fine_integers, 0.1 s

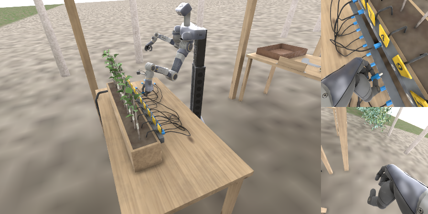R 424 -543 221, 10 28 -96, 94 -35 0, 16, tips 17 25 106, 17 69 107, 7 44 74, -10 40 66, -21 39 60. L 514 508 151, 45 -39 -80, 25 -81 53, 3, tips 18 -33 106, 18 -58 108, 7 -45 62, -10 -43 56, -22 -42 51. Base. Camera 462 1820 854, -6 -84 -55, -99 10 -5
42360,-54312,22053,-24196,-16842,-3625,1591,1708,2536,10606,1720,6867,10724,656,4387,7422,-1014,3989,6601,-2147,3875,5966,51374,50786,15116,25433,5012,5312,343,1813,-3349,10631,1823,-5846,10805,664,-4538,6224,-1004,-4285,5599,-2180,-4178,5088,0,0,0

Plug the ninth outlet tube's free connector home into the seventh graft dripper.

42346,-54336,22033,-24189,-16835,-3633,1595,1700,2518,10605,1700,6939,10782,657,4396,7423,-1020,3981,6604,-2119,3871,5960,52448,51642,14890,25428,5212,5395,8,1826,-3962,10313,1939,-5222,10505,667,-4501,6252,-1028,-4228,5635,-2143,-4178,5084,-4,4,0
